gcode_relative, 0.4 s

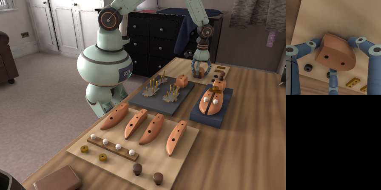R 440 220 32, 0 0 -100, 1 100 0, 63, tips 0 -37 147, 35 20 147, -35 20 147. Base. Camera 698 -959 538, -42 76 -49, 88 48 0

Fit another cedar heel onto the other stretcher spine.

G91 G1 X0.0 Y0.0 Z1.9 A0.0 B0.0 C0.0 S43.7
M100 (thumb) 0.0 11.5 -3.2
M100 (index) -15.6 -7.7 -4.0
M100 (middle) 14.7 -9.4 -4.0
